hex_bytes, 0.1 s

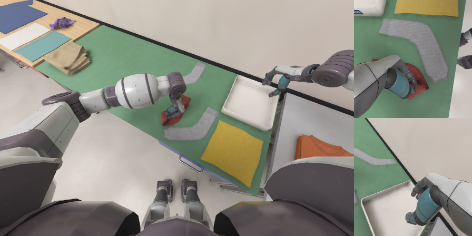R 480 488 424, 0 100 1, -1 -1 100, 55, tips 21 20 153, 30 96 155, 6 96 154. L -57 661 352, -64 75 -16, -73 -66 -17, 0, tips 21 -52 151, 29 -70 154, 6 -67 153. Base. Head 0 63. Camera 1514, 0 89 45, 100 0 0

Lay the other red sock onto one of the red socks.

80080080080080080087D8008008008008008008008008007F97D47FC78981C7F3FFF800800800800800800800800800800800800800800
